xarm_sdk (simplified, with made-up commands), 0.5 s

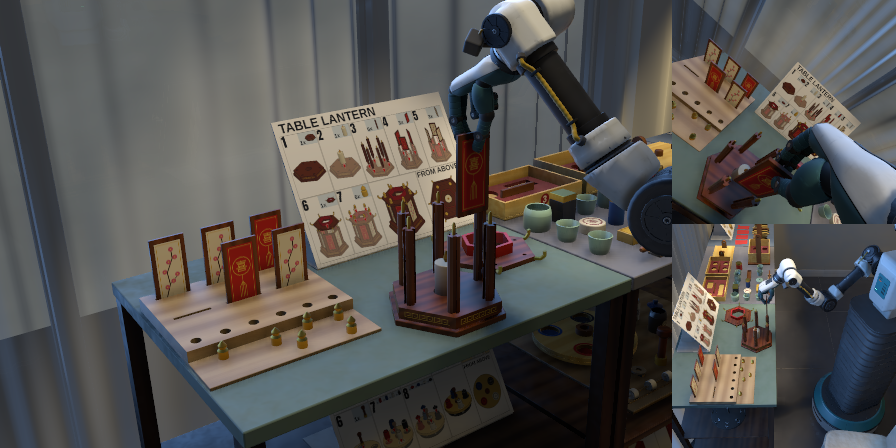R 591 -242 305, 2 -3 -100, 96 -29 2, 2, tips 16 37 125, 24 54 125, 7 53 126, -10 41 61, -21 40 55. Base. Camera 52 763 611, 59 -73 -36, -79 -61 -5
arm.set_servo_cartesian([591.0, -242.3, 304.8, 178.6, 1.3, 73.3])
arm.set_gripper_position(15)
arm.move_thumb(15.6, 36.5, 124.6)
arm.move_index(24.3, 53.8, 125.4)
arm.move_middle(6.9, 52.7, 125.7)
arm.move_ring(-9.7, 41.3, 60.6)
arm.move_little(-21.3, 40.3, 55.1)
base.move(0.0, 0.0, 0.0)

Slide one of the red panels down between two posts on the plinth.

arm.set_servo_cartesian([590.5, -242.2, 284.5, 178.6, 1.3, 73.3])
arm.set_gripper_position(0)
arm.move_thumb(16.0, 41.7, 123.3)
arm.move_index(23.4, 52.3, 124.7)
arm.move_middle(6.1, 50.3, 124.1)
arm.move_ring(-9.8, 41.0, 60.8)
arm.move_little(-21.0, 40.3, 55.1)
base.move(0.0, 0.1, 0.0)
